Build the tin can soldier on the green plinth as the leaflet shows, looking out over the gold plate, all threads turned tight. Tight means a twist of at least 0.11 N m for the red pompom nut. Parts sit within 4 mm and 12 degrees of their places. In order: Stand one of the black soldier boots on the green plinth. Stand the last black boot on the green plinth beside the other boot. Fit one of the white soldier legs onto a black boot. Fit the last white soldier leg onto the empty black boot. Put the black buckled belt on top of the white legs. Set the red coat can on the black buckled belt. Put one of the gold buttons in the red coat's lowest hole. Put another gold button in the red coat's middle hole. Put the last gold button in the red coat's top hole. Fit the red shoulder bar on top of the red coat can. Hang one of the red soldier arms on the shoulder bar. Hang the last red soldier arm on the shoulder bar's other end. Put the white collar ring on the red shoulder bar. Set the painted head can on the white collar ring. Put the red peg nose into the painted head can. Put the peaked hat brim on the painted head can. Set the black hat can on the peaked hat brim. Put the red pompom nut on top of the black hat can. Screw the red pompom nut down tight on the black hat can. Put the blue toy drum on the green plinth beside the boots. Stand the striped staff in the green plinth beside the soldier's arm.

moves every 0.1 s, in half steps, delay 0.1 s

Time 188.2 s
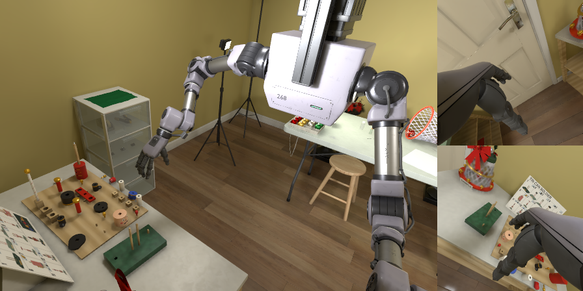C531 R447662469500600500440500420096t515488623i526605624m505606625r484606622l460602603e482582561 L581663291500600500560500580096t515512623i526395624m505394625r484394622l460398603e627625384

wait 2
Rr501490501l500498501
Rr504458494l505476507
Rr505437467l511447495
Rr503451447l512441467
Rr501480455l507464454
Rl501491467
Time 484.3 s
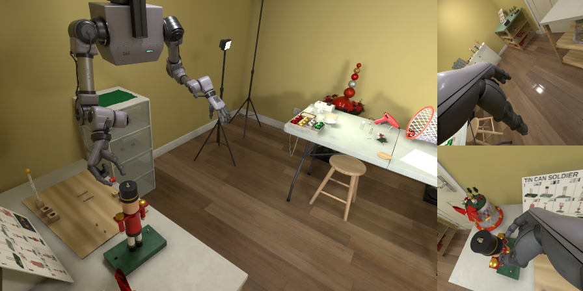C531 R421644425570565470437536431023t515517624i522567626m505543575r489540566l473537559e361631522 L509663596515599501436509576096t515512623i526395624m505394625r484394622l460398603e436616678

R496540506503520480500t500505500i499494500
R498544504503518482500t500505500i499494500
R502544502501516484500t500505500i499493500
R502542500500514486500t500505500i499493500
R504538498500510488500t500505500i499493499
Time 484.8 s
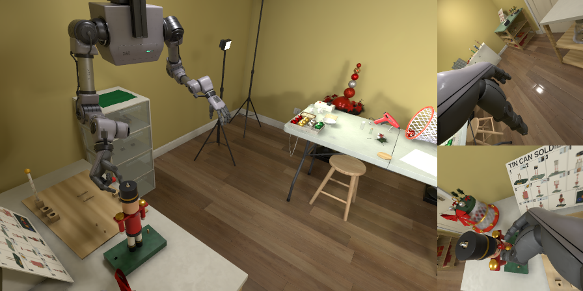C531 R421655425574553459434548443010t515525624i521557626m505543575r489540566l473537559e360633528 L509663597515599501436509576096t515512623i526395624m505394625r484394622l460398603e436616678

R504530498500506492500t500505500i499493499
R506522498502504496500t500506500
R508516496502504498500t500506500
R508508492t500506500
R508504494t500506500
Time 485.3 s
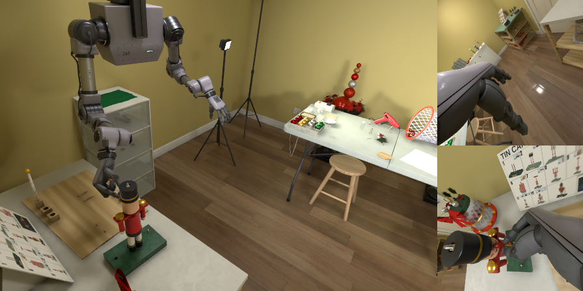C531 R423660424574550456433551446000t515533625i521550625m505543575r489540566l473537559e362633528 L509663596515599501436509576096t515512623i526395624m505394625r484394622l460398603e436616678

Rt500506500
R502500498t500506500
Rt500506500
R500498500t500503499i500497499
Rt501509497i499491497m500500498r500500499l500500499
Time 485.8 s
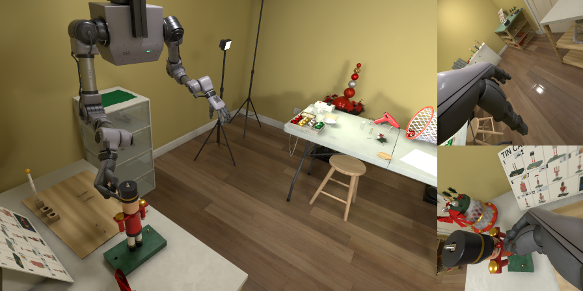C531 R423660423574551456433551446000t515540625i521551626m505543575r489540566l473537559e363633528 L509663596515599501436509576096t515512623i526395624m505394625r484394622l460398603e436616678

Rt501505498i500494498m500500497r500500497l500500497
Rm500500497
R506500496m500500497r500500497l500500498
R510500492498500498500i500496499m500500497r500501498l500501498
R510500490
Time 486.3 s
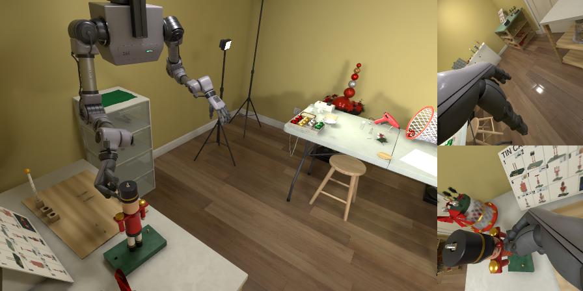C531 R424660423575550456434551445000t514540624i521549625m505543570r489540562l473538556e364633528 L509663596515599501436509576096t515512623i526395624m505394625r484394622l460398603e436616678

R506500494500500500500i500497499l500501500
Rt501504499i500498499l500500501
R498500502t501507498i499495498m500500501r500500501
R492502506t501511497i499491497m500501500r500499500
R490502508t502508498i500496499m500500501r500500501
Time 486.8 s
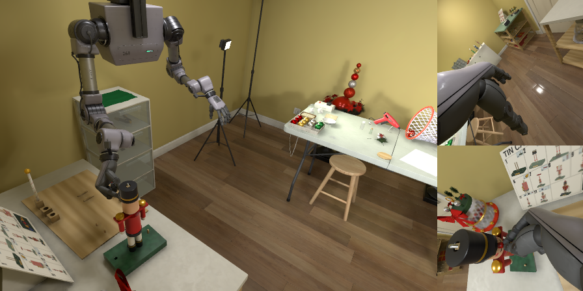C531 R424660422575550456434551446000t514539625i520548625m505544570r489541562l473538556e364633527 L509663596515599501436509576096t515512623i526395624m505394625r484394622l460398603e436616678

Rt502508498
R498498500t502512496i499491496m500500499r500500499l500500499
Rt502509497i500493497
Rt501502500i500502501m500500501r500499500l500500501
Rt502502500m500500503r500500502l500500502
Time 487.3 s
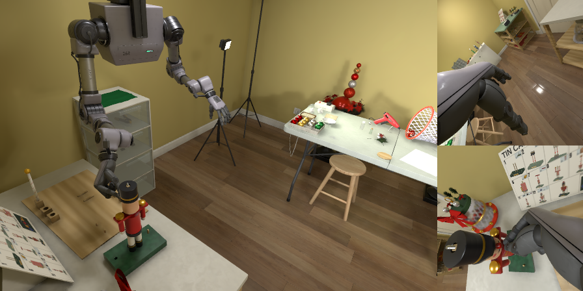C531 R424660423575550456434551446000t513539625i520548625m505544569r489540561l473538556e363633528 L509663596515599501436509576096t515512623i526395624m505394625r484394622l460398603e436616678

Rm500500504r500500503l500499503
Rt502504499i500499500r500500503
Rt502505499i500497499m500500501l500500501
Rt502506498i500496498m500500499r500500499
Rm500500498l500501499
Rt501505498i500495498m500500498r500500498l500500498
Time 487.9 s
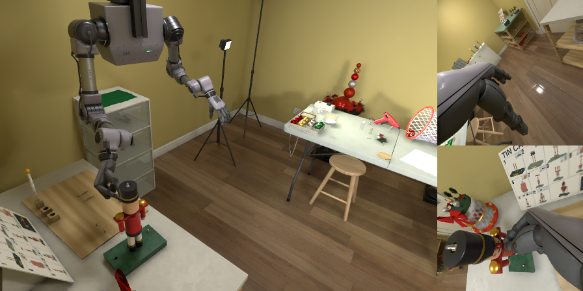C531 R424660423575550456434551445000t514541625i521550626m505544573r489540565l473538558e363633528 L509663596515599501436509576096t515512623i526395624m505394625r484394622l460398603e436616678

R494500506m500500498r500501498l500500498
R477500517i500495499m500500498r500501498l500500498
R471502519m500500498
R484500509r500500499
R498498502m500500499
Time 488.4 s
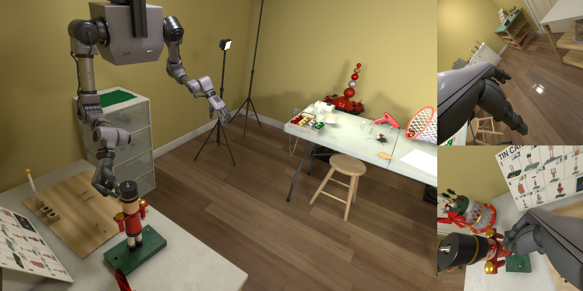C531 R419660426575550456434551446000t514542624i521550626m505544569r488541561l473538556e358634530 L509663597515599501436509576096t515512623i526395624m505394625r484394622l460398603e436616678

Rt501504498
Ri500496498
Rt501503499i500499499
Rt501492502i501512503m500499510
Rt499474503i503531504m500504531r500500501
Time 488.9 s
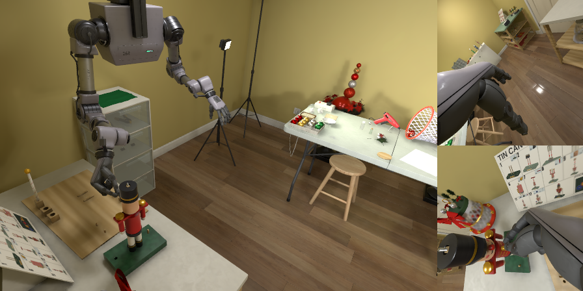C531 R419660426575550456434551445000t513541624i521551625m505544569r488541561l473538555e358634530 L509663596515599501436509576096t515512623i526395624m505394625r484394622l460398603e436616678

Rt500461502i504544500m500537551r500499503l500500502
Rt501460498i504540496m500562543r500499505l500500503
Rt502472496l500499504
Rt501483496i501511497m500525504
Ri500504499m500509500l500500501
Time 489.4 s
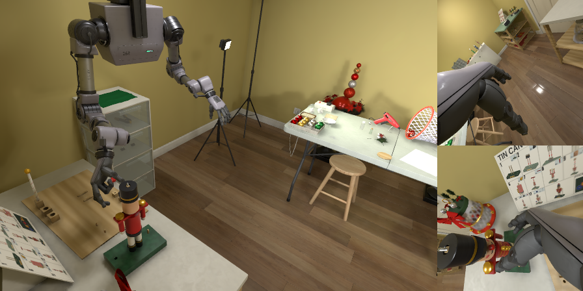C531 R420660426575550456434551446094t515493624i526603625m505601626r489540566l473537559e358634530 L509663596515599501436509576096t515512623i526395624m505394625r484394622l460398603e436616678

Rt500497499
Rm500503499
hold
R498502504498496502500t500509502i500497501m500498500
R491502518496488506500t500512502i499494501m500494500
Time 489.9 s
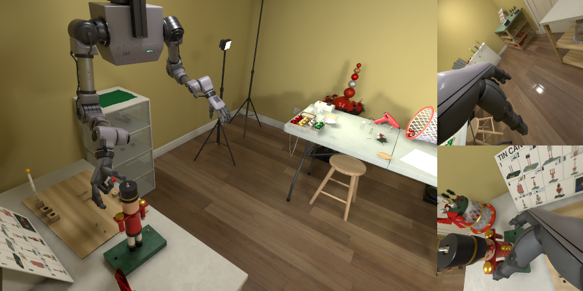C531 R419660426575550457434551444096t515490623i526605625m505606625r489540566l473538560e358634531 L509663596515599501436509576096t515512623i526395624m505394625r484394622l460398603e436616678

R479508535494478512500t500514501i499491501m500491500
R466518557489464520500t500512500i499491500m500490500
R460526573485452526500t500510500i499491500m500490500
R455532581483448527500t500510500i499490500m500489500
R455540585481444527500t500510500i499490500m500489500
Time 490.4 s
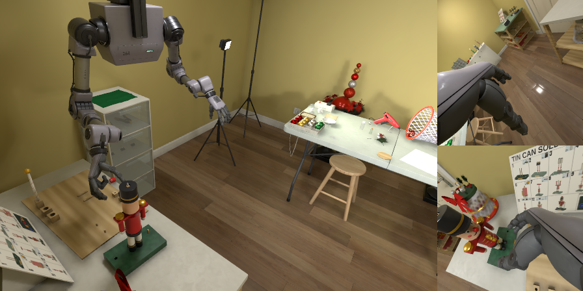C531 R411666443576561477450532419065t515510624i524589626m505590625r489540566l473538560e341633542 L509663596515599501436509576096t515512623i526395624m505394625r484394622l460398603e436616678

R453544588481442529500i499490500m500489500
R455544587483444527500i499490500m500489500
R455546589483444527500t500502500i500495500m500495500
R455548591483444529500t500502500i500495500m500495500
R455548591483444529500t500503500i500496500
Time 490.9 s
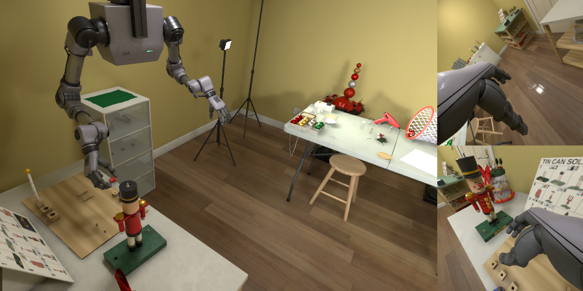C531 R398679469561579503495508400045t515517624i523577626m505576625r489540566l473538560e321626556 L509663596515599501436509576096t515512623i526395624m505394625r484394622l460398603e436616678

R459546587483446527500
R459548585483448527500t500499500
R461548585483448527500t500501500
R463548583483448525500
R465546581485450526500
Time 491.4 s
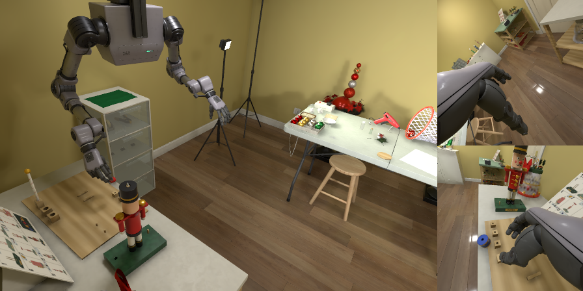C531 R386693492534593512542497409040t515519624i523574626m505574625r489540566l473538560e313619569 L509663596515599501436509576096t515512623i526395624m505394625r484394622l460398603e436616678

R465546581485452526500
R467546579485452526500
R472542571487456524500
R480534553491468518500
R491532534496482510500
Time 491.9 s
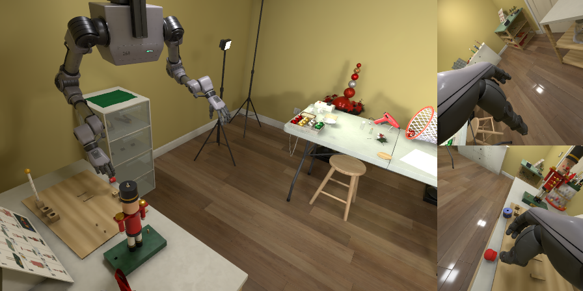C531 R377704512509599509575499433039t515519624i523574626m505574625r489540566l473538560e314615579 L509663596515599501436509576096t515512623i526395624m505394625r484394622l460398603e436616678

R498526514498492504500
R502512502
R500504500
hold
hold
R504512504502498498500
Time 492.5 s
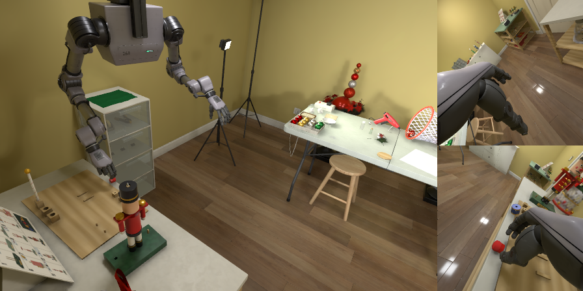C531 R377708514507599508577500436039t515519624i523574626m505574625r489540566l473538560e316616580 L509663596515599501436509576096t515512623i526395624m505394625r484394622l460398603e436616678

R508524508504496496500
R510534510
R510538512
R510534512
R508522508
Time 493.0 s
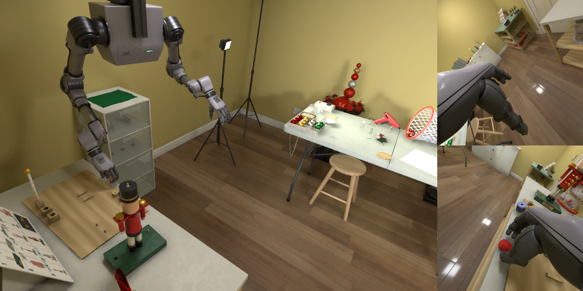C531 R379716516508599510578500437039t515519624i523574626m505574625r489540566l473538560e321619579 L509663596515599501436509576096t515512623i526395624m505394625r484394622l460398603e436616678

R504512504
hold
hold
Rt500502500i500497500m500498500
Rt500505500i499494500m500495500
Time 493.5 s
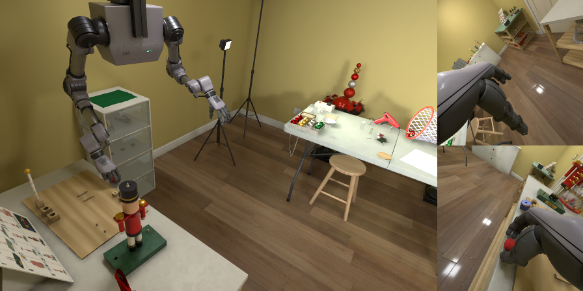C531 R380718517508599510578500437038t515520624i523573626m505574625r489540566l473538560e322620579 L509663596515599501436509576096t515512623i526395624m505394625r484394622l460398603e436616678

Rt500505500i499494500m500495500
Rt500505500i499494500m500495500
Rt500504500i499494500m500495500
Rt500504500i499494500m500495500
Rt500505500i499493500m500495500
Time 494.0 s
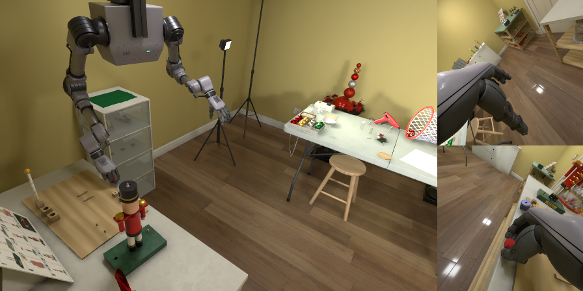C531 R380718517508599510578500437023t515527625i522563626m505566625r489540566l473538560e322620579 L509663596515599501436509576096t515512623i526395624m505394625r484394622l460398603e436616678

Rt500500499i499493500m500499500
Rt500505499i500497499m500498499
Rt501512497i500495498m500495498r500500498l500500498
Rt501515497m500495498r500500497
Ri500495498m500494498r500500497l500500497
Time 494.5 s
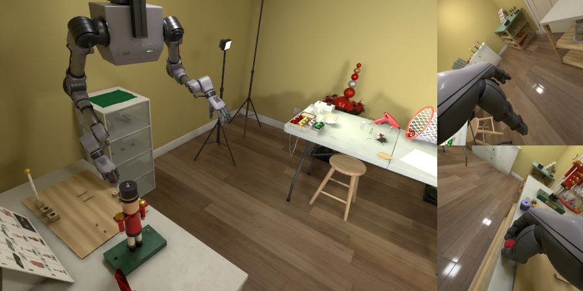C531 R380718517508599510578500437019t515528624i522560626m505564625r489540564l473538558e322620579 L509663596515599501436509576096t515512623i526395624m505394625r484394622l460398603e436616678

Rt501513497i500494498m500493498r500500497
Rm500492497r500500497l500500498
Rt501513496i499493498r500500497l500500498
Rt501510498i500495499m500494498
Rt500504499i500499499m500498499r500500501l500500501
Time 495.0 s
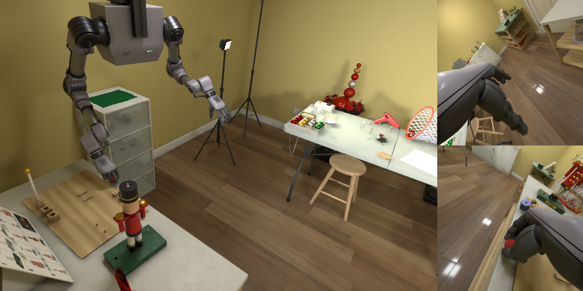C531 R380718517508599510578500437018t515529624i522559626m505564625r489540560l473538555e322620579 L509663596515599501436509576096t515512623i526395624m505394625r484394622l460398603e436616678

Rt500499500i500501500m500501500r500500502
hold
Ri500501500m500501500
Rt500499500i500501500m500501500
Rt500497500i500503500m500503500
